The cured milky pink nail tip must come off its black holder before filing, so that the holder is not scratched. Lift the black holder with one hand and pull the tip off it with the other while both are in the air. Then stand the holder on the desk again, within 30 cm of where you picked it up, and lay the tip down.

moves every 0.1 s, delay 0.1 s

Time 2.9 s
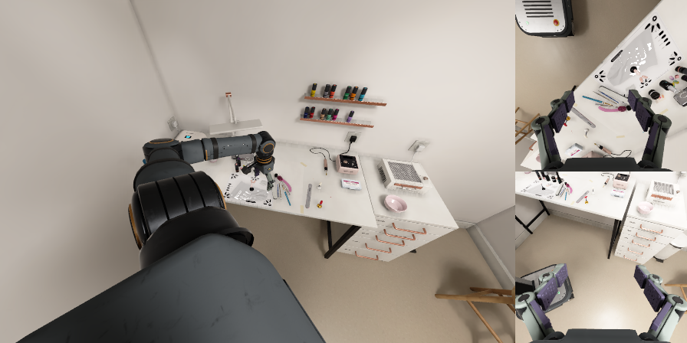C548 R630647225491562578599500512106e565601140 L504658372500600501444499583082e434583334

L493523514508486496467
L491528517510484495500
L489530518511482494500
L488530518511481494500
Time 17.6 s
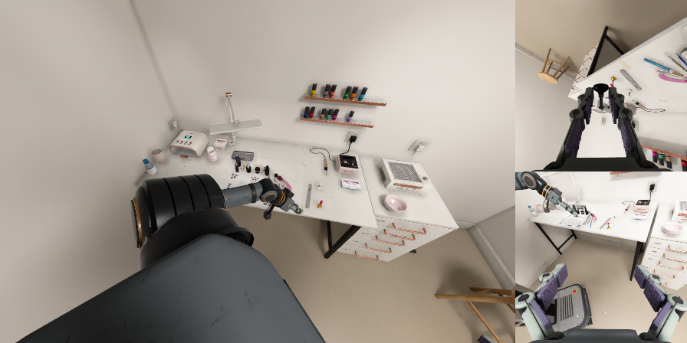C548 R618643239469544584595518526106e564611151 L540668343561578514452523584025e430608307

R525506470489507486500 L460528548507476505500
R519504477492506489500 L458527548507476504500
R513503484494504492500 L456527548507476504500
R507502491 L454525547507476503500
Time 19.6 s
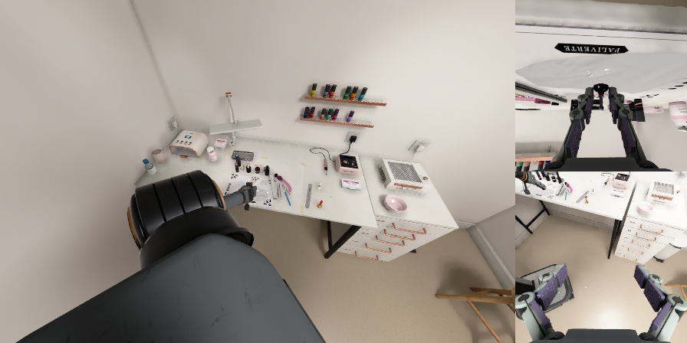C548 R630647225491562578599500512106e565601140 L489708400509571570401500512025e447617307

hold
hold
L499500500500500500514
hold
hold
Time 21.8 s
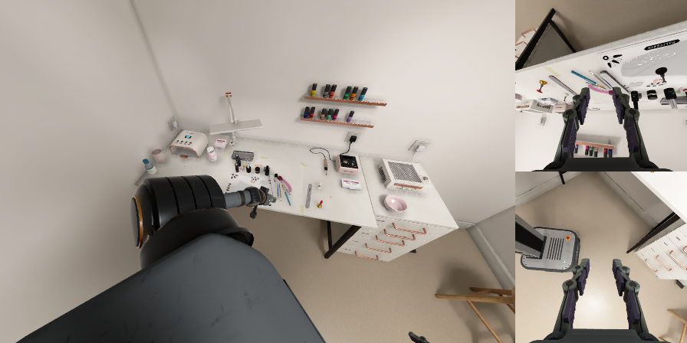C548 R605675236468580551579493561040e555621165 L515686367539579547417508555039e427607304

R467532514491480495500 L539477450493525496500
R467531514491480495500 L538477449493525496500
R468529513491482495500 L536476449493525495500
R471525511492483495500 L534476449493524495500
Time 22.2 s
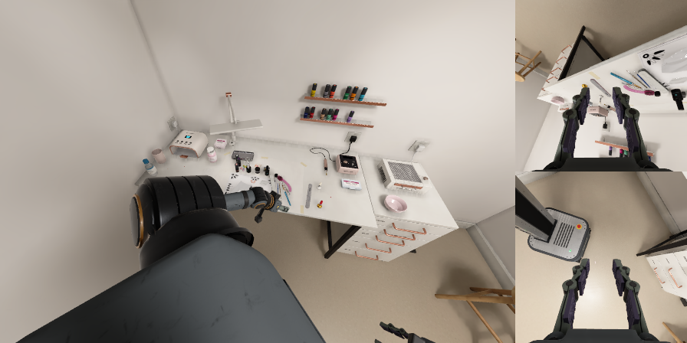C548 R595686241463587534562496578040e548626178 L528679350553580529435516575039e427607303

R476520508494486496500 L532475450493524494500
R482515506495490497500 L530474450494524494500
R489509503497494498500 L528474450494524494500
R494505501 L527474451494524493500
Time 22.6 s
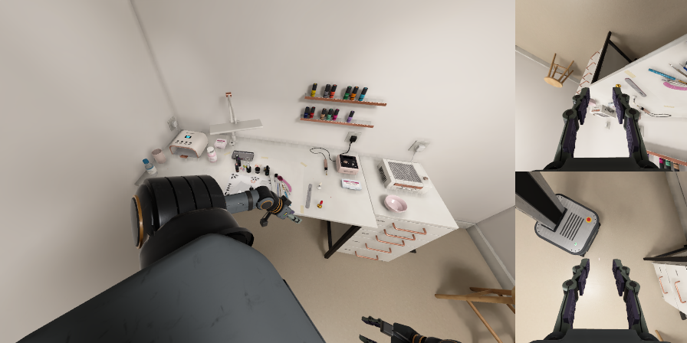C548 R587693245463590522549499587040e541628188 L538671334562578507458525587039e428609301

L525474452493524493500
L522473453493524492500
L520473454494524492500
L518474455494523491500
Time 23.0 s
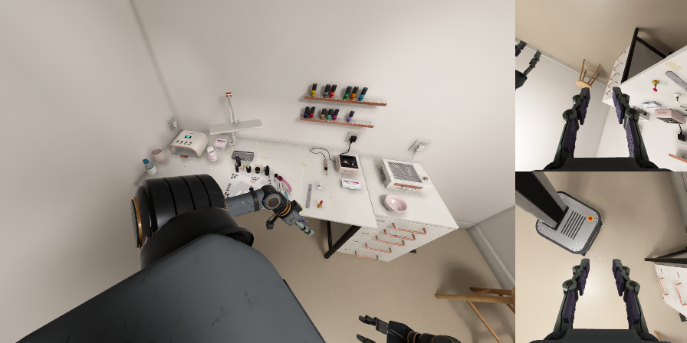C548 R586694245463591520548500588040e540628190 L546663318567573484485534593039e432613299

L517473456494523491500
L515474457493523490500
L514474458493523490500
L512475459493522490500
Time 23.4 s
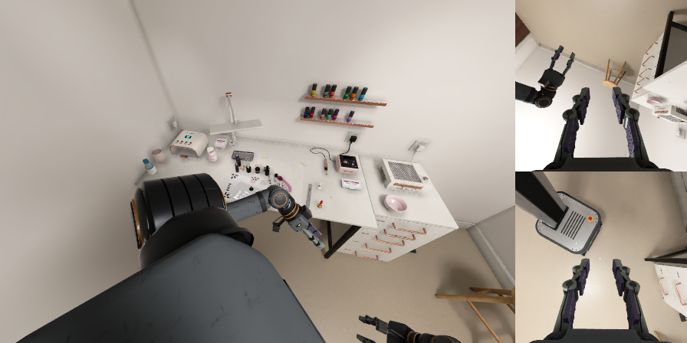C548 R586694245463591521548500588040e540628190 L551655304567564462513540591039e438618294

L510475462493521490500
L509476465493520490500
L507479470494518491500
L506484476495515493500
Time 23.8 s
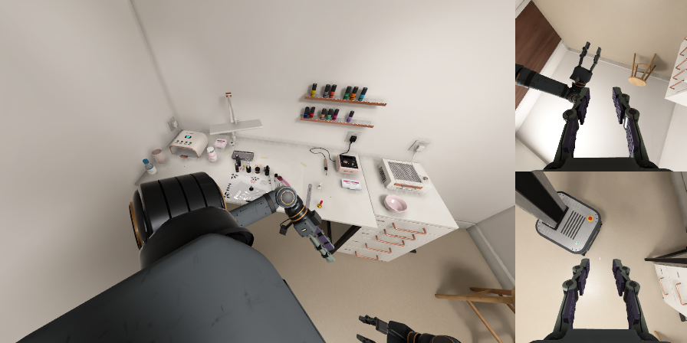C548 R586694245463591521548500588040e540628190 L555647292562553442538544581039e446623290

L503489484497510495500
L501494491
hold
hold
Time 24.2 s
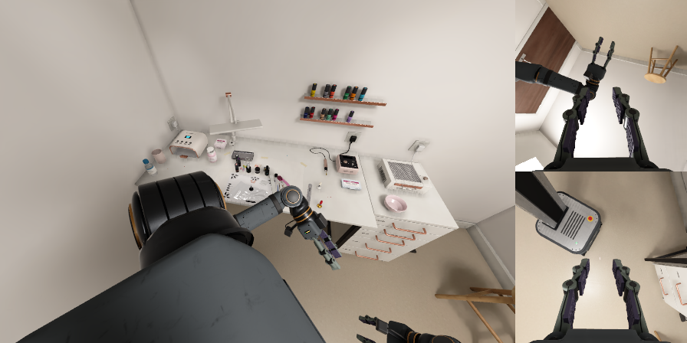C548 R586694245463591521548500588040e539628190 L556644287558548434549544575039e451625287

hold
hold
R500501500 L500501499
R500504500e502504502 L500504499e502505500
R500507500e502509502 L499508499e501509500
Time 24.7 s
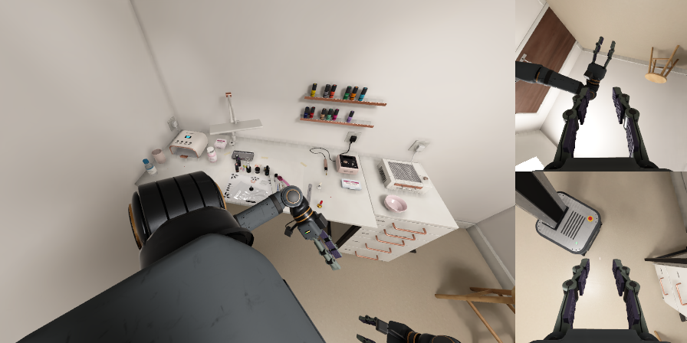C548 R586694245463591521548500588040e540628190 L556644286558548434549544575039e452625286

R499512499e501514501 L499512500e501514501
R499516499e501518501 L499516500e501518501
R499520499e501522501 L499520499e501522501
R499524499e501525501 L499524499e501525500
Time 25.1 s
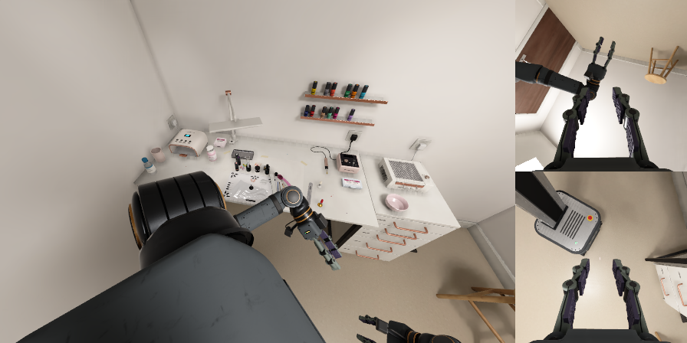C548 R586695245463591521548500588040e540628190 L556644286558548434549544575039e452625286

R499527499e502526501 L499527499e501527499
R499531499e502526502 L500531499e502527499
R500530499e502526502 L500530499e502527499
R500529500e502526502 L499529499e502527499
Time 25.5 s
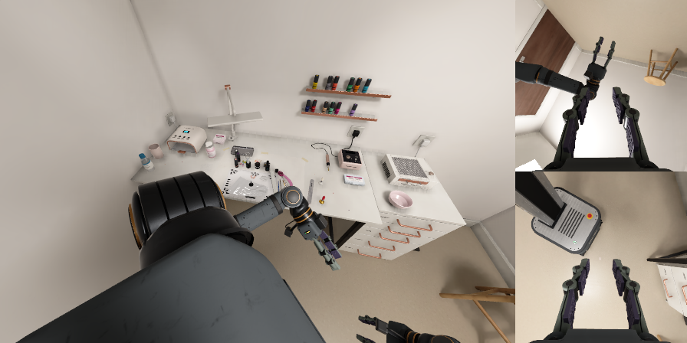C548 R586695245463591521548500588040e540628190 L556644286558548434549544575039e452625286

R500526500500500500500e502526501 L499526500e501527501
R499526500e501527501 L499526500e501527501
R499525499e501527501 L499525500e501527501
R499526499e501527501 L499526499e501527500
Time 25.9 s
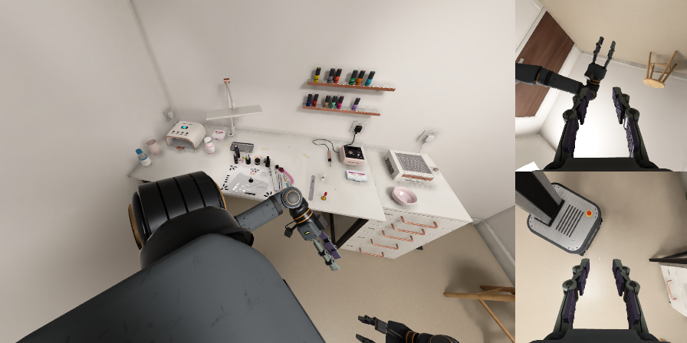C548 R586696245463591520548500588040e540628190 L556645286558548434549544575039e452625286

R499525499e501527501 L499525499e501527500
R500526499e501527501 L499526499e501527500
R500525500e501527501 L500525499e501527501
R500526500e501527501 L499526499e501527500
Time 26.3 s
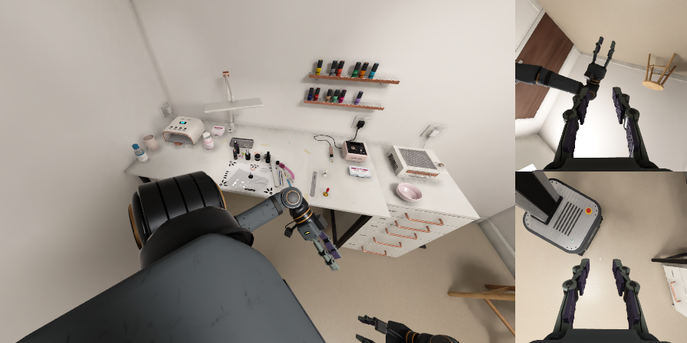C548 R586696245463591520548500588040e540628190 L556645286558548434549544575039e452625286

R499526500e501527501 L500526500e501527500
R499525499e500527501 L499525500e501527501
R499526499e501527501 L499526500e501527500
R500526499e501527501 L499526499e501527500
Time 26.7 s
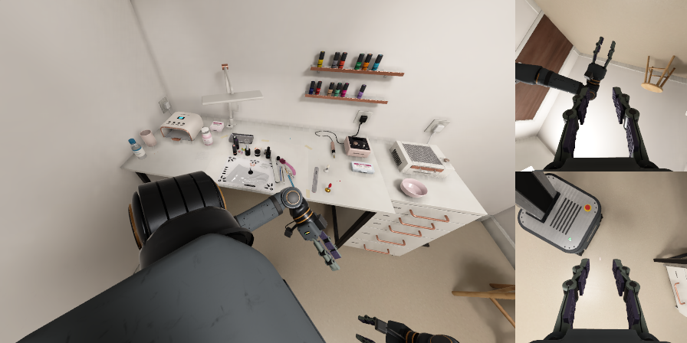C548 R586696245463591520548500588040e540628190 L556645286558548434549544575039e452625286

R500526499e501527501 L499526499e501527500
R500525500e501527501 L500525499e501527500
R499527500e501527501 L500527499e501527500
R499527500e500527501 L499526499e501527500
